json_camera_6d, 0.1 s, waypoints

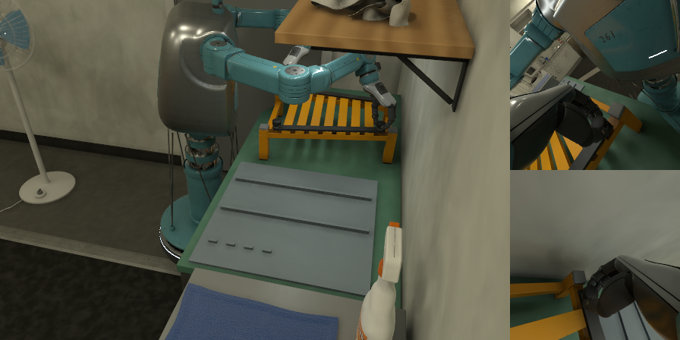R 412 -153 1458, 1 82 57, 58 46 -67, 20, tips 14 29 124, 24 64 125, 7 64 126. L 136 -340 1733, 0 83 56, 60 -45 66, 20, tips 17 -29 124, 24 -64 125, 7 -64 125. Base. Camera 852, -1 -82 -57
{"right": {"position": [0.412, -0.153, 1.458], "rotation": [0.815, -0.334, 0.474, 0.580, 0.457, -0.675], "gripper": 0.020, "thumb": [0.014, 0.029, 0.124], "index": [0.024, 0.064, 0.125], "middle": [0.007, 0.064, 0.126]}, "left": {"position": [0.136, -0.340, 1.733], "rotation": [-0.803, -0.333, 0.494, 0.596, -0.453, 0.663], "gripper": 0.020, "thumb": [0.017, -0.029, 0.124], "index": [0.024, -0.064, 0.125], "middle": [0.007, -0.064, 0.125]}, "base": [0.000, 0.000, 0.000]}

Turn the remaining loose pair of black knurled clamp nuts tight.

{"right": {"position": [0.411, -0.155, 1.457], "rotation": [0.821, -0.327, 0.467, 0.570, 0.459, -0.681], "gripper": 0.005, "thumb": [0.024, 0.058, 0.112], "index": [0.021, 0.047, 0.119], "middle": [0.005, 0.049, 0.119]}, "left": {"position": [0.136, -0.341, 1.733], "rotation": [-0.799, -0.337, 0.499, 0.602, -0.458, 0.654], "gripper": 0.005, "thumb": [0.012, -0.058, 0.112], "index": [0.021, -0.049, 0.121], "middle": [0.006, -0.051, 0.120]}, "base": [0.000, 0.000, -0.001]}
